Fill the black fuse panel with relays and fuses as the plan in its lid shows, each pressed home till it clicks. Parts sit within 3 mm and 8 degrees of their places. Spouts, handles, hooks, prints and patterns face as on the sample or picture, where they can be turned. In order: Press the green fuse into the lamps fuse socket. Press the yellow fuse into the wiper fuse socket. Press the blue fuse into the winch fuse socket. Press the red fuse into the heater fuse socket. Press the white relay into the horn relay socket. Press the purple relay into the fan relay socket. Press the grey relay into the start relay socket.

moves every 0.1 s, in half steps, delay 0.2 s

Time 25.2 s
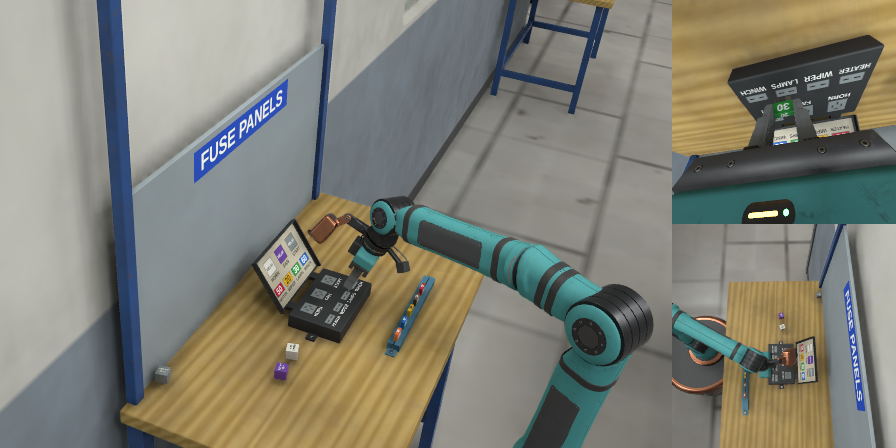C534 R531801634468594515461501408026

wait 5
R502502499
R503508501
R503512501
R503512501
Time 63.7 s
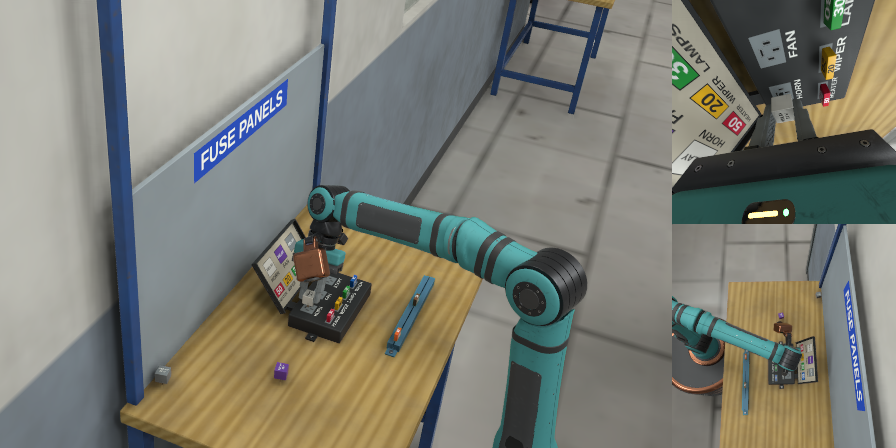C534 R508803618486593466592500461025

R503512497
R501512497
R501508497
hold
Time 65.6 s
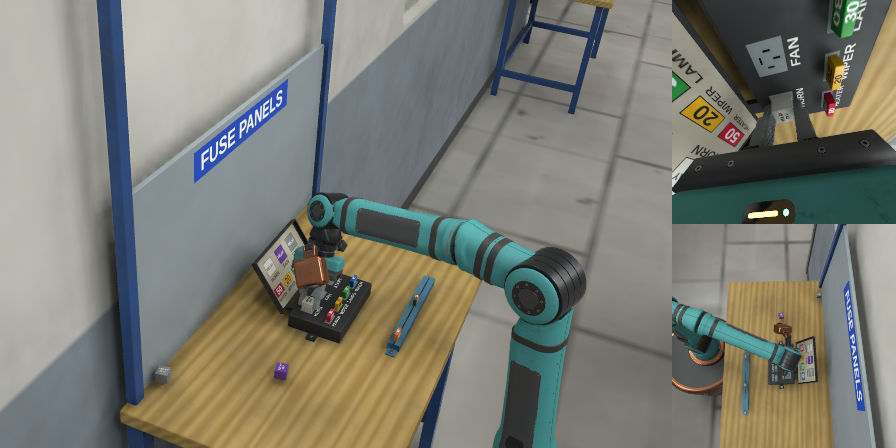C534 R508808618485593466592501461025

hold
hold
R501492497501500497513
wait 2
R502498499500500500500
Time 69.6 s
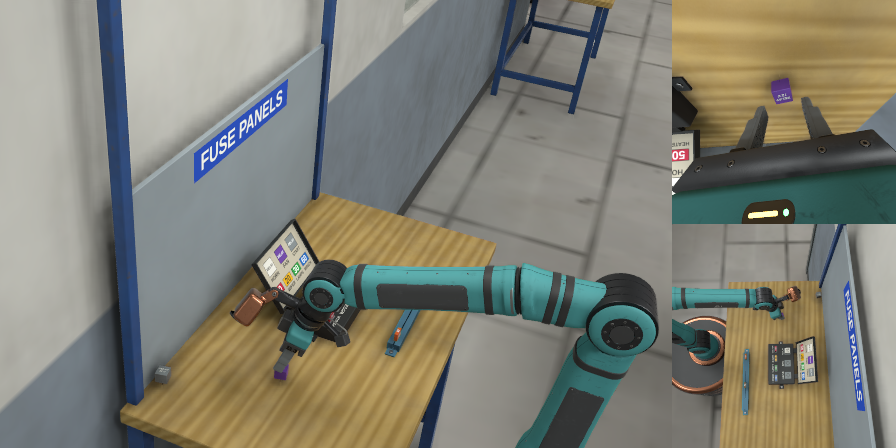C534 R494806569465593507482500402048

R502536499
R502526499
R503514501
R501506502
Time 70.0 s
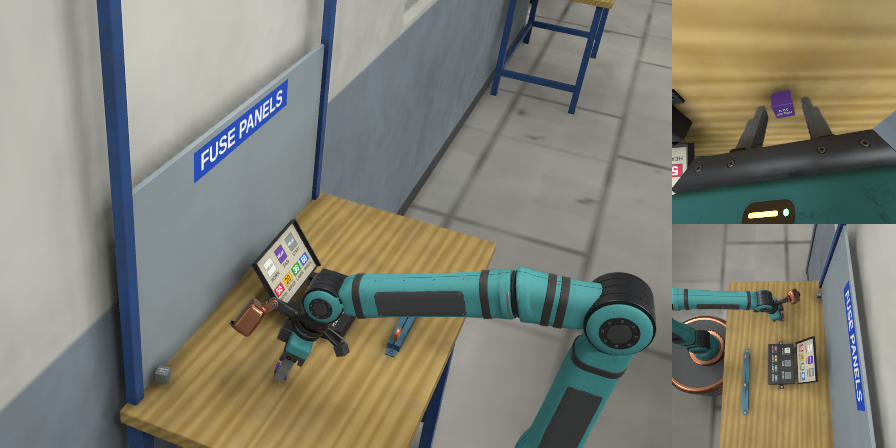C534 R494813569465593507482500402048

hold
hold
R502498499500500500460
R502498499500500500460
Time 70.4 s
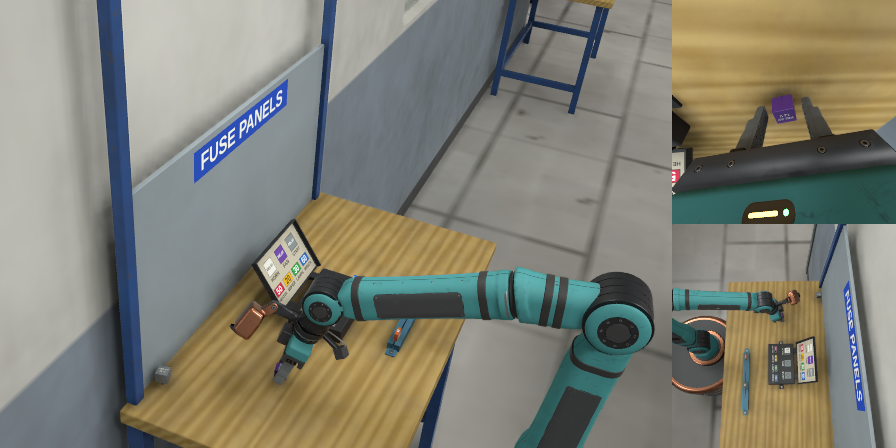C534 R494815570465593507482500402048

R502498499500500500465
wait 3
R502486499
R503472501
R506446508
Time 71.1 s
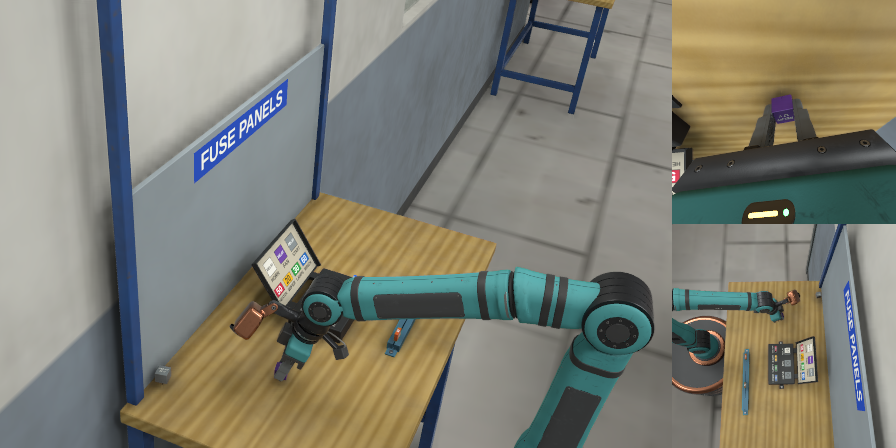C534 R494815570465593507482500402025

R509428524501502502500
R520416553500506500500
R526416581500510500500
R535428605500512500500
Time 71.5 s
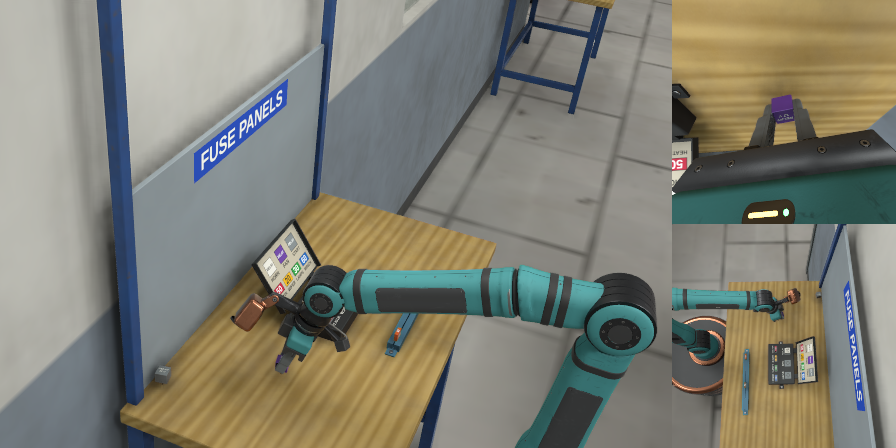C534 R494808571465593507482500402025

R539442619500512500500
R541458629502514499500
R543468632502514499500
R543480634502514499500
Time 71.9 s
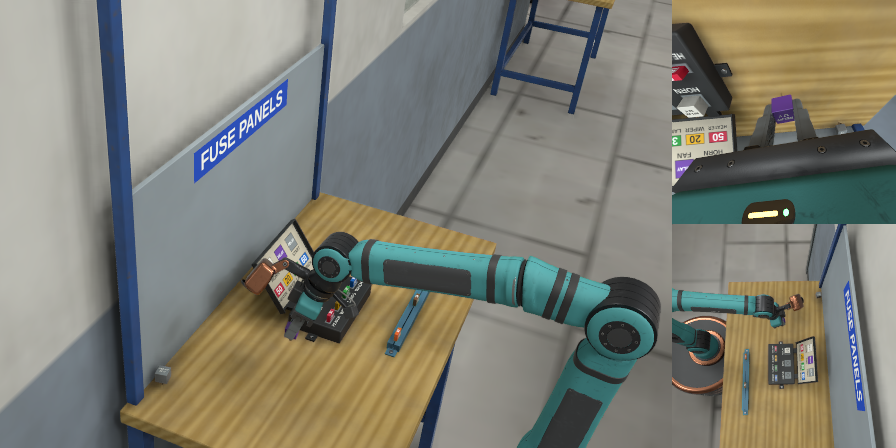C534 R499796586465593508477500403025

R543490634502514499500
R543504634502514499500
R543514632502514499500
R540530622502512499500
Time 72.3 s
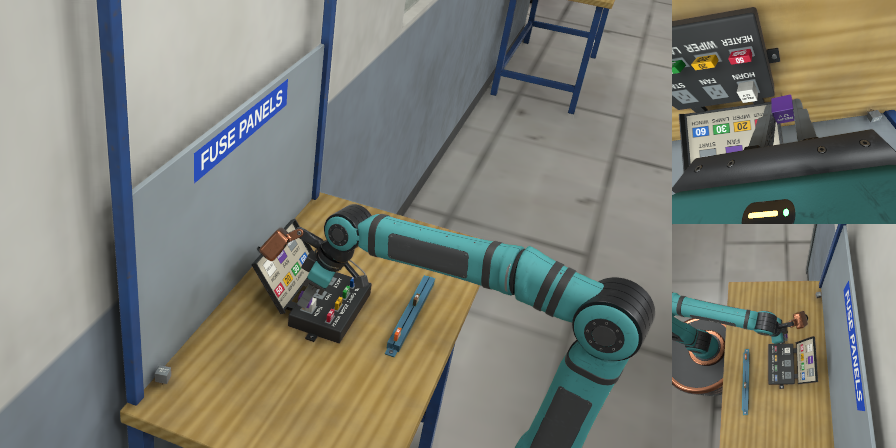C534 R504792604466593510470500405025

R535542607502510499500
R527550578
R517550547
R509534520500502500500
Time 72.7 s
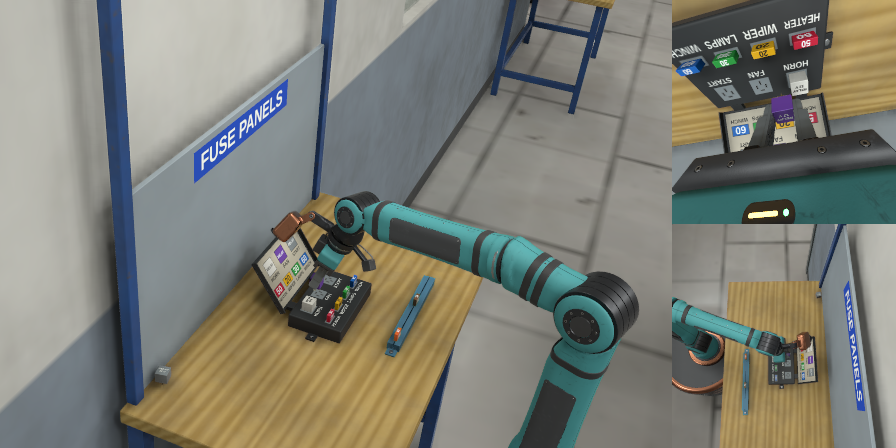C534 R512796627467593513463500407025

R505518506
hold
hold
hold
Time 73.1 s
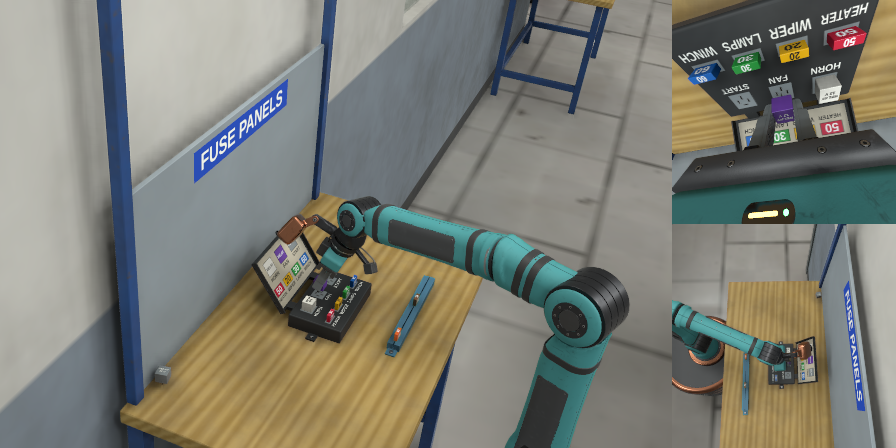C534 R514802634467593514461500408025

hold
hold
hold
R501496497
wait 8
R503502497
R503506497501500502500
R503510497
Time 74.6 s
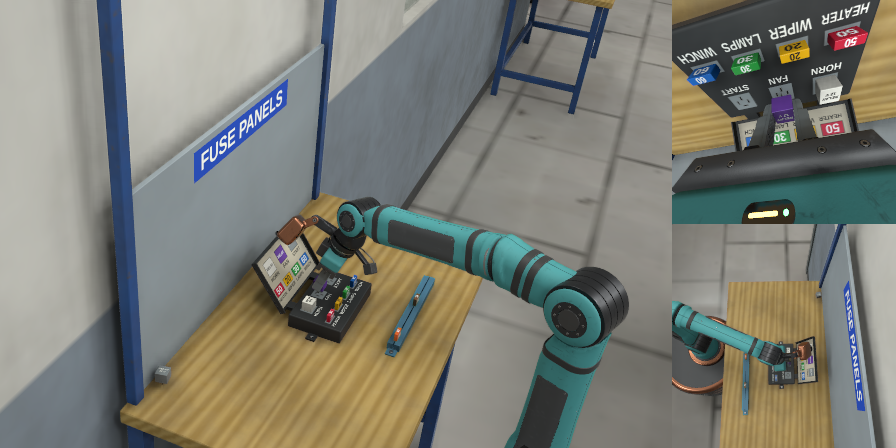C534 R513803634467593514461500408025

R501510497
R502512499
R502512499
R502508499
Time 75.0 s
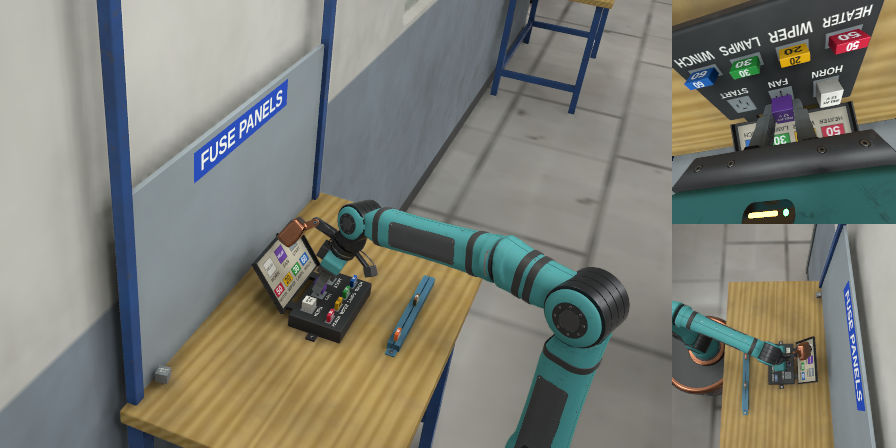C534 R514805633466593514461500408025

hold
hold
R501512497
R501520497
R499528498
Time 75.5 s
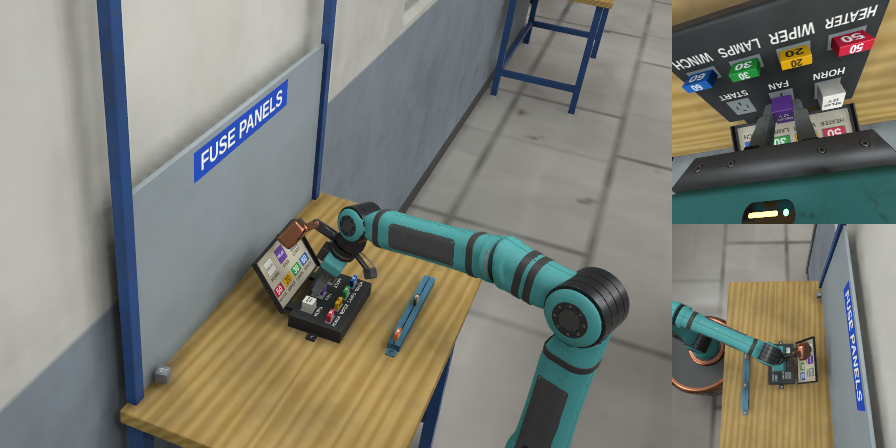C534 R514806634466593514461500408025

R497534499
R497536499
R496540500
R496540500
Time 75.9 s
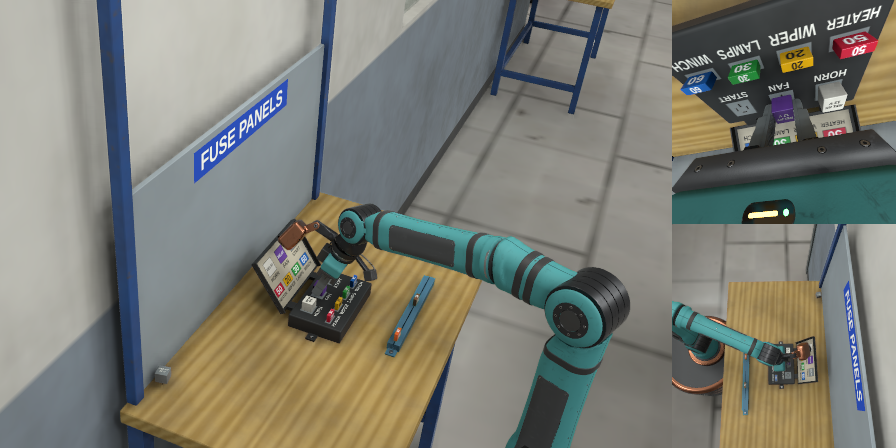C534 R514806634466593515461501408025

R496536500
R499520498
R501506497
R501500497
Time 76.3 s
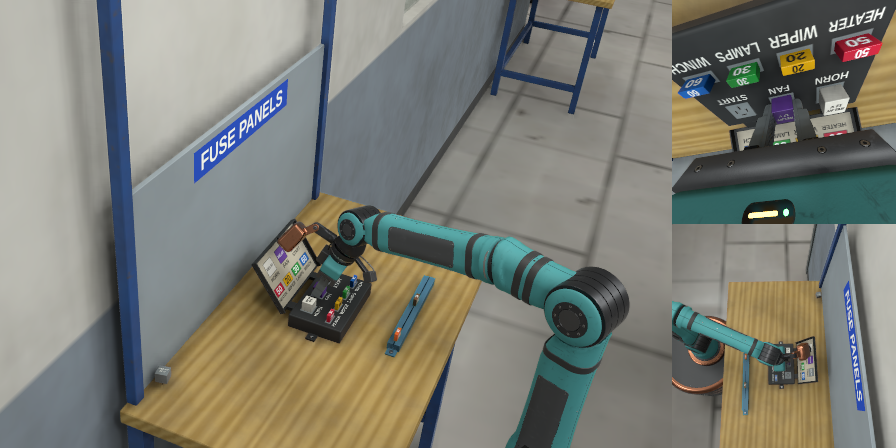C534 R514808634466593515461501408025

R503494497
R503492497
hold
R503492497500500500500
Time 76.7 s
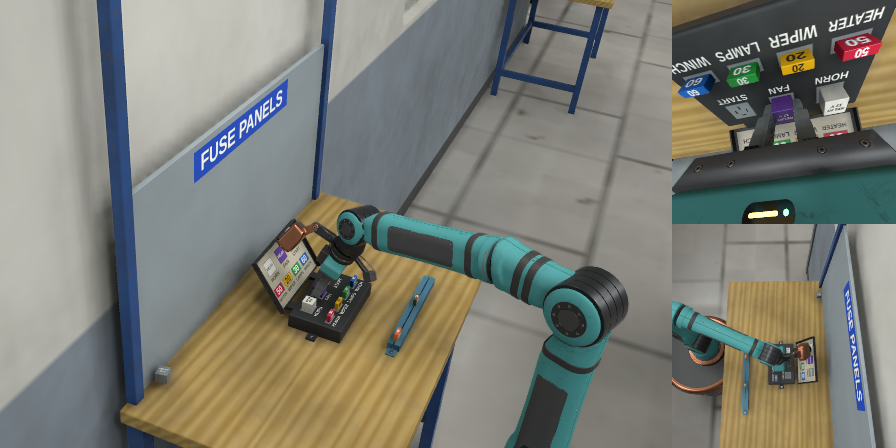C534 R513808634467593515461500408025

hold
hold
hold
R503492497500500500512
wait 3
R502488499
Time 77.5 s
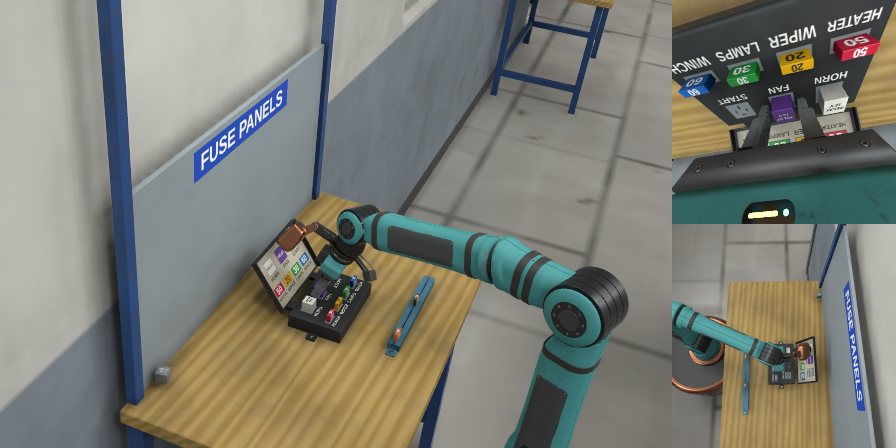C534 R514807634467593515461500408037

R502470499
R502454499
R501444497
R494450481501500502500
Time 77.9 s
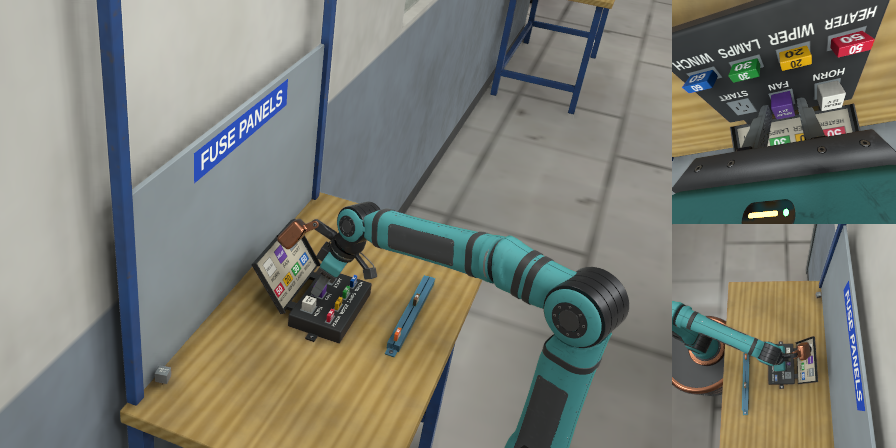C534 R514805634467593515461500408037

R479462448502500504500
R459480415504498509500
R444490391507496515500
R433498381507494521500
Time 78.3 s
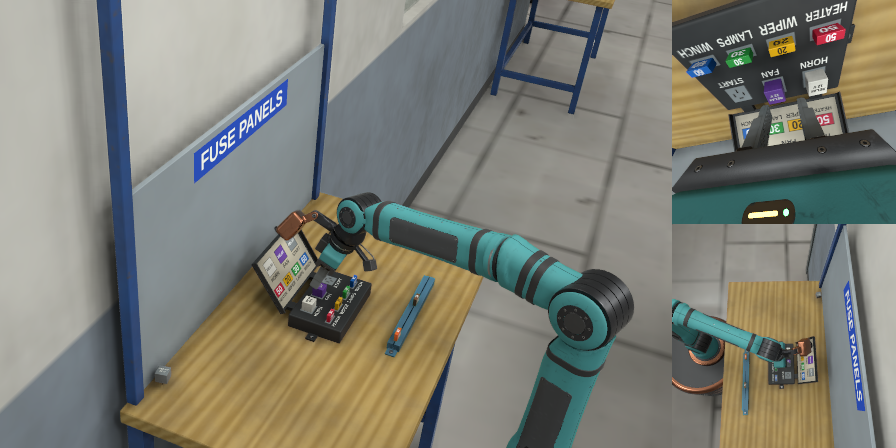C534 R512798630466593515461500408037

R428500379509494524500
R423504379510494526505
R419506381511492528500
R416506382509492529500
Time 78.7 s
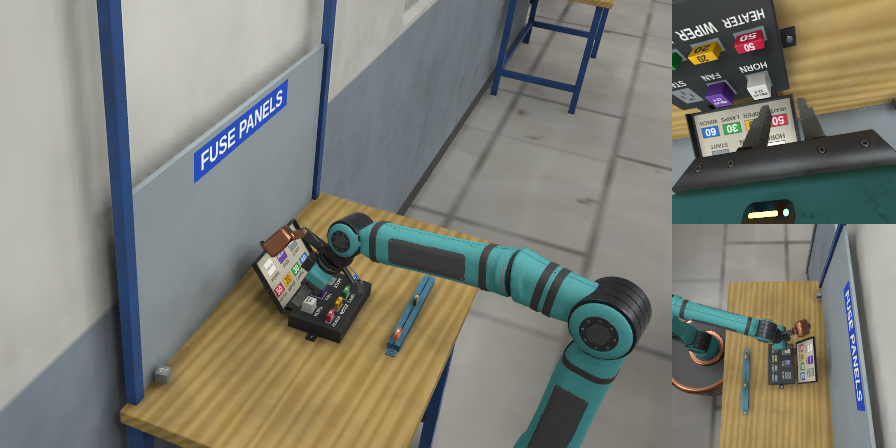C534 R501797611456588518463501407037

R410508385510492531500
R407506388508492532500
R404508390507492530500
R401510393507492530500
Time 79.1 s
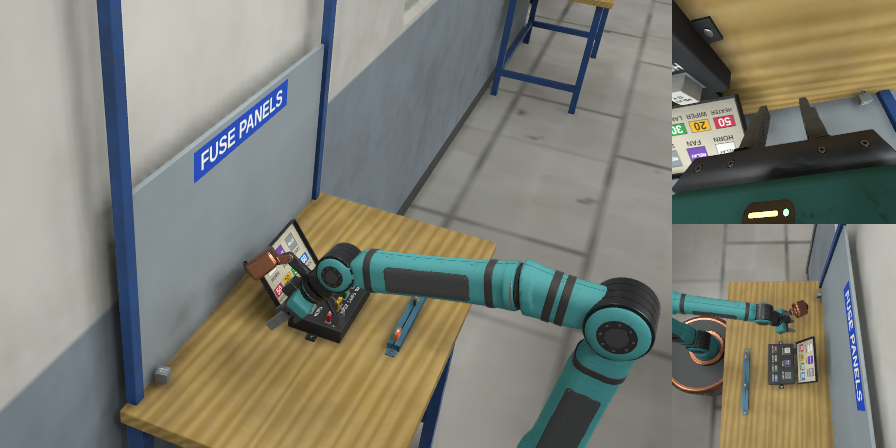C534 R487799592442579521467501406042

R398512397509492529500
R394514401509494529500
R392514408509494529500
R392516417506494528500
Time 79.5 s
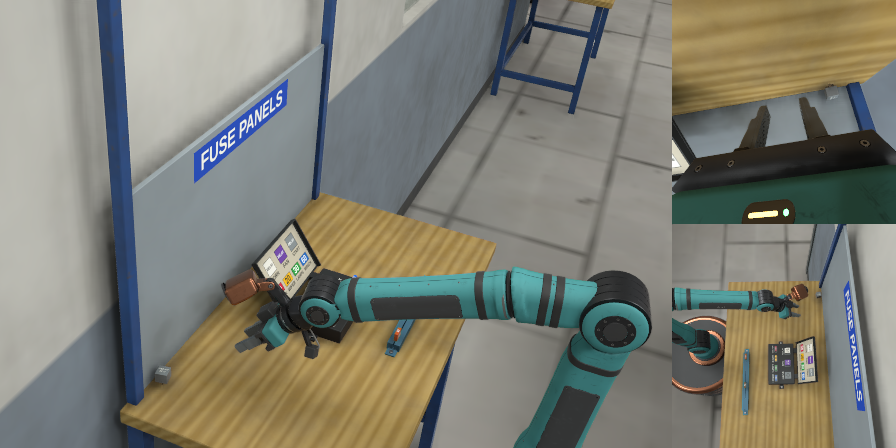C534 R470801576430568523470501405042

R397520428504492524500
R405520440504494518500
R421520461
R439518477501498506500
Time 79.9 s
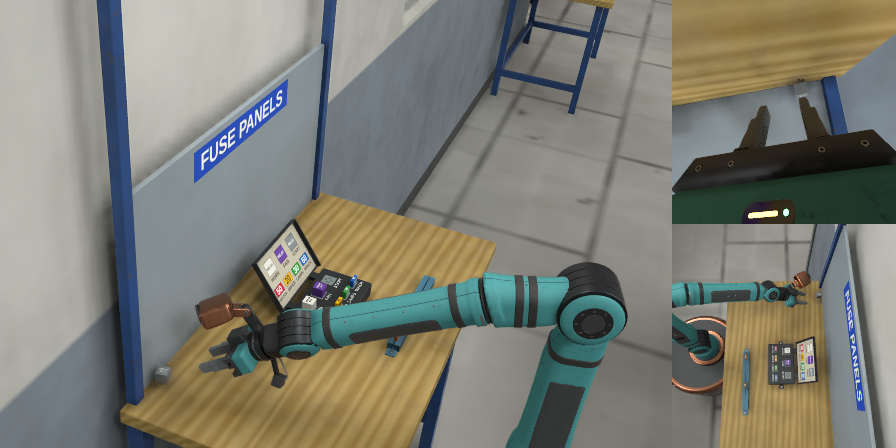C534 R453804563420556523473501404042

R465512492
hold
hold
hold
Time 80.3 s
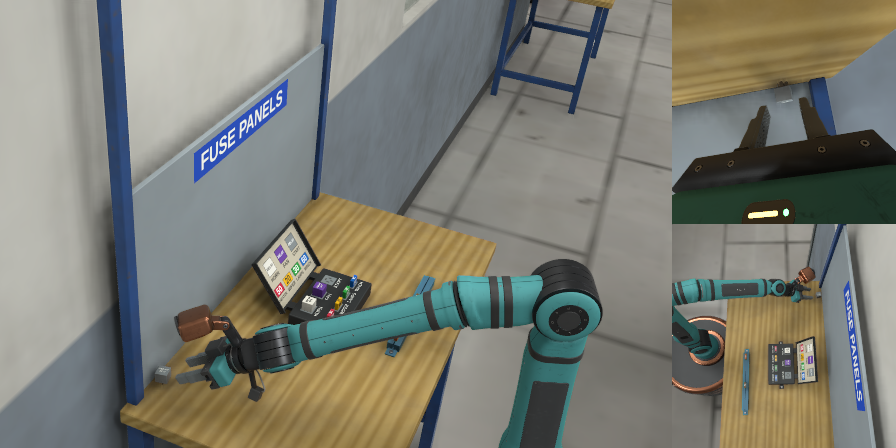C534 R443807559418553522474500403042

hold
hold
hold
R501498502
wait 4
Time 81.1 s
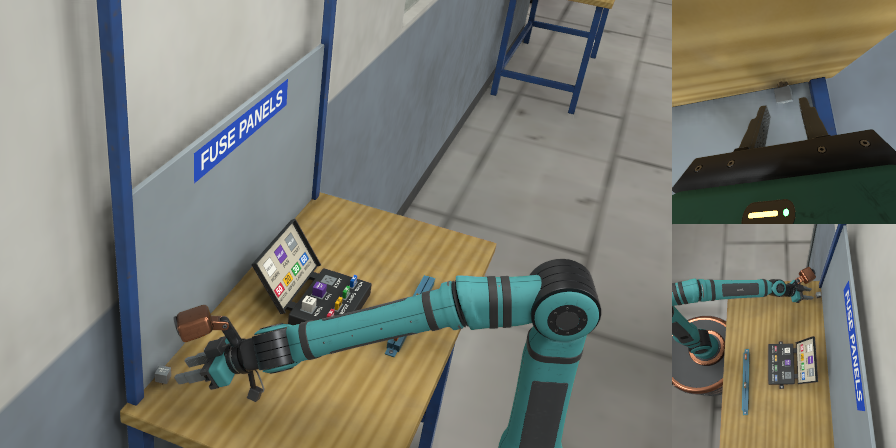C534 R443807559418553522474500403042

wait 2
R492502501
R480510505500502500500
R467518509
R460522509
R463522510
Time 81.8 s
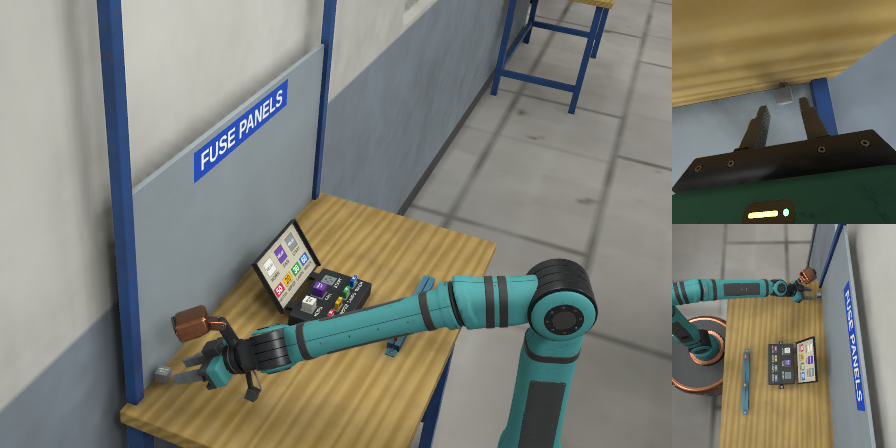C534 R441808560418553522474500404042

R469520510
R479512507
R486508504
R492502501
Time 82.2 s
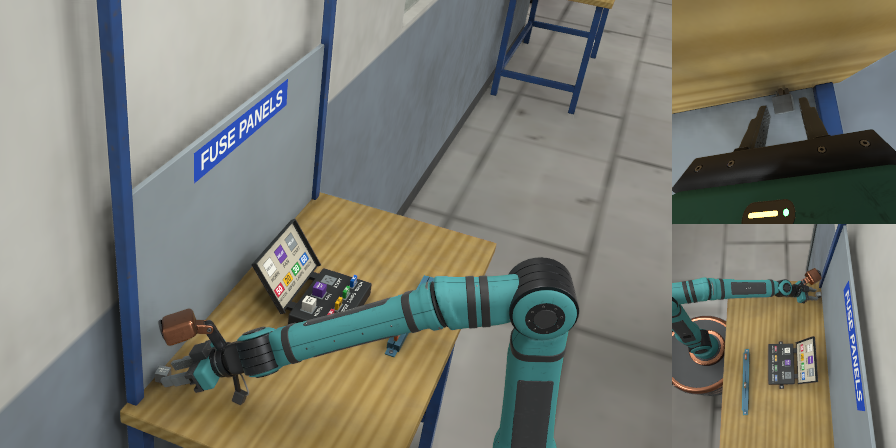C534 R436812561419553523473500404042

hold
hold
hold
hold
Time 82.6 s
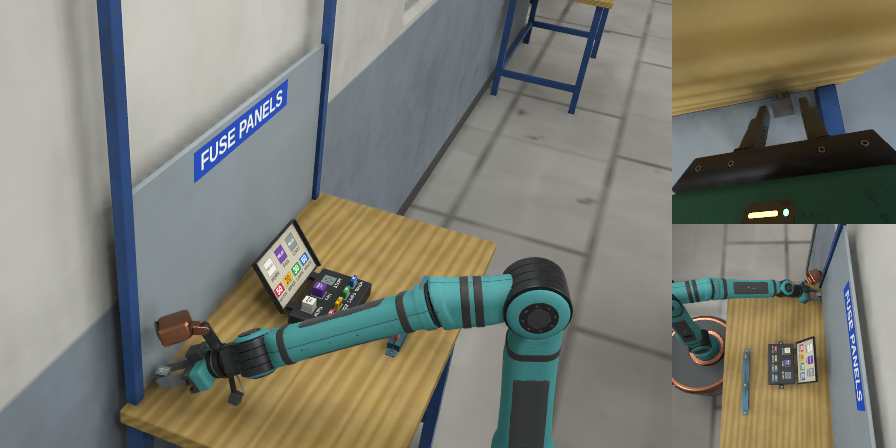C534 R433813562418553523473500404042

R502498499500500500460
R502498499500500500460
R502498499500500500471
hold
hold
